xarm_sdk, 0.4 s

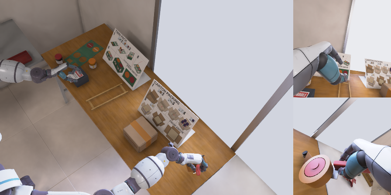R 1018 -663 177, 13 -47 -87, 76 -51 39, 16, tips 19 40 153, 31 75 154, 6 77 154. L 769 294 304, 55 -64 -54, -82 -31 -48, 23, tips 21 -28 153, 22 -89 155, 9 -54 92. Base. Camera 369 -836 1828, 37 39 -84, 78 -63 5
right.set_servo_cartesian([1017.7, -662.9, 176.6, 155.7, 16.8, 48.7])
right.set_gripper_position(113)
right.move_thumb(19.3, 39.7, 152.9)
right.move_index(30.7, 75.2, 153.8)
right.move_middle(6.3, 76.5, 154.3)
left.set_servo_cartesian([769.0, 294.2, 303.6, -138.3, -43.9, -101.4])
left.set_gripper_position(166)
left.move_thumb(21.4, -27.7, 152.9)
left.move_index(22.0, -88.7, 155.2)
left.move_middle(8.6, -54.0, 92.4)
base.move(0.0, 0.0, 0.0)

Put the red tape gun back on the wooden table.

right.set_servo_cartesian([994.0, -683.2, 150.2, 161.1, 1.3, 42.4])
right.set_gripper_position(2)
right.move_thumb(24.7, 71.7, 140.4)
right.move_index(29.4, 54.9, 145.3)
right.move_middle(6.3, 66.5, 150.7)
left.set_servo_cartesian([768.6, 294.5, 303.9, -138.2, -43.9, -101.4])
left.set_gripper_position(165)
left.move_thumb(20.8, -27.4, 153.4)
left.move_index(21.7, -88.3, 155.1)
left.move_middle(7.7, -54.1, 92.7)
base.move(0.0, -0.1, 0.0)
